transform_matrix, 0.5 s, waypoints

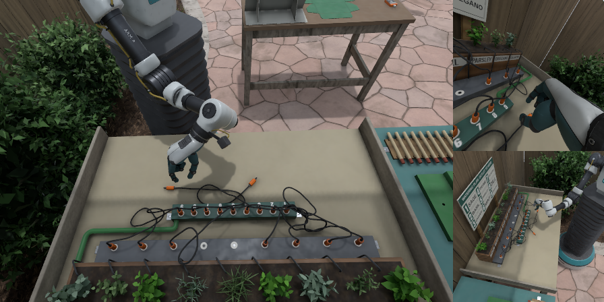R 478 -364 124, 11 -32 -94, -44 -86 25, 15, tips 16 26 124, 15 68 125, 6 43 74, -10 40 66, -21 39 59. Base. Camera 818 -522 758, -39 41 -83, 77 64 -4
matrix: 0.891 -0.441 0.106 0.478 -0.389 -0.863 -0.324 -0.364 0.234 0.247 -0.940 0.124; gripper: 0.015; thumb: 0.016 0.026 0.124; index: 0.015 0.068 0.125; middle: 0.006 0.043 0.074; ring: -0.010 0.040 0.066; little: -0.021 0.039 0.059
base: 0.000 0.000 0.000

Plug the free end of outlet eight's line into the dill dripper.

matrix: 0.970 -0.009 -0.242 0.455 -0.078 -0.957 -0.278 -0.372 -0.229 0.289 -0.930 0.119; thumb: 0.015 0.026 0.124; middle: 0.006 0.044 0.073; little: -0.021 0.039 0.060
